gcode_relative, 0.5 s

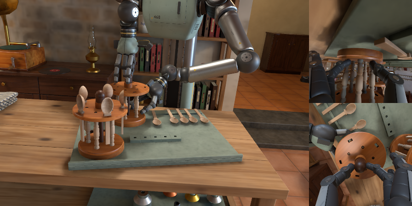R 548 17 209, -2 2 -100, 98 19 -1, 26, tips 0 -24 145, 23 77 145, 0 20 146, -23 77 145. L 495 36 50, 77 -29 -57, 36 93 1, 45, tips 0 31 145, 23 -99 132, 0 -31 147, -23 -103 129. Base. Camera 1376 484 451, -86 -36 -35, -41 91 6

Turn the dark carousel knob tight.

T1 G91 G1 X-0.1 Y-0.3 Z0.0 A0.0 B0.0 C0.0 S36.5
T1 M100 (thumb) 0.0 -17.6 3.4
T1 M100 (index) 0.0 4.9 -2.4
T1 M100 (middle) 0.0 22.5 6.4
T1 M100 (ring) 0.0 4.9 -2.4
T2 G91 G1 X-0.2 Y-0.5 Z-0.9 A0.0 B0.0 C0.0 S44.1
T2 M100 (middle) 0.0 1.5 -0.4
